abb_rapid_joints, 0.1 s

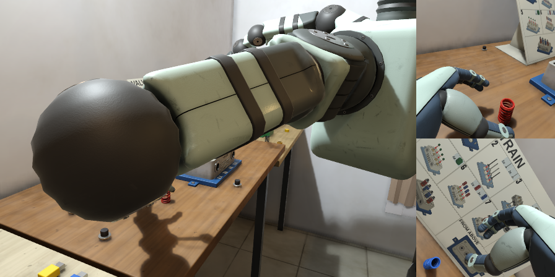R joints 120 23 46 68 31 -23 -59, 662 -151 191, 0 0 -100, 86 52 0, 34, tips 12 16 104, 20 63 105, 5 63 105, -8 34 55. L joints 113 101 34 130 5 7 -50, 403 252 61, 20 -76 -62, -97 -25 -1, 69, tips 12 0 104, 20 -80 105, 5 -84 105, -8 -34 56. Torso joints 714. Base. Camera -137 584 350, 72 -64 -27, -66 -75 3
T_ROB_R: MoveAbsJ [120.3,22.6,46.2,68.1,30.8,-23.5,-59.0], vmax, fine, tool0;
T_ROB_R: g_MoveTo 34.2;
T_ROB_R: Set_thumb [12.0,16.0,104.2];
T_ROB_R: Set_index [20.0,62.8,105.2];
T_ROB_R: Set_middle [5.1,62.9,104.9];
T_ROB_R: Set_ring [-8.0,33.6,55.3];
T_ROB_L: MoveAbsJ [113.0,101.2,33.9,130.0,4.9,6.9,-49.9], vmax, fine, tool0;
T_ROB_L: g_MoveTo 69.3;
T_ROB_L: Set_thumb [12.4,0.0,104.4];
T_ROB_L: Set_index [19.8,-80.2,105.4];
T_ROB_L: Set_middle [5.4,-83.6,105.3];
T_ROB_L: Set_ring [-8.2,-33.7,55.6];
Set_torso [713.9];
Set_base [0.0,0.0,0.0];

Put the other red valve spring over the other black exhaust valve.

T_ROB_R: g_MoveTo 34.0;
T_ROB_R: Set_thumb [12.2,16.5,104.4];
T_ROB_R: Set_index [20.0,62.9,105.1];
T_ROB_R: Set_middle [5.0,62.9,104.9];
T_ROB_R: Set_ring [-8.0,33.6,55.4];
T_ROB_L: MoveAbsJ [114.2,97.9,39.4,129.3,14.8,5.7,-50.6], vmax, fine, tool0;
T_ROB_L: g_MoveTo 50.1;
T_ROB_L: Set_thumb [12.5,-11.5,104.4];
T_ROB_L: Set_index [19.8,-69.2,105.4];
T_ROB_L: Set_middle [5.4,-72.1,105.2];
T_ROB_L: Set_ring [-8.2,-33.7,55.7];
